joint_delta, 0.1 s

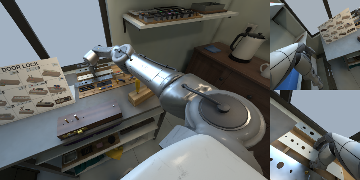R joints 81 28 -103 22 -83 39 -145, 893 -231 29, 3 0 -100, 97 -25 3, 45, tips 14 20 134, 26 81 135, 7 81 135, -11 45 62. L joints -16 86 59 129 95 -95 32, 405 514 386, 0 0 -100, -100 0 0, 104, tips 9 10 133, 25 -112 135, 7 -113 135, -11 -113 131. Torso joints 642. Base. Head -39 46. Camera 118 -49 582, 54 -44 -72, -63 -78 0

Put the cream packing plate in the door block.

R525527488554485510537485t501521496i499490499m499490498r500500499 L500499501500500500500500 B500500500
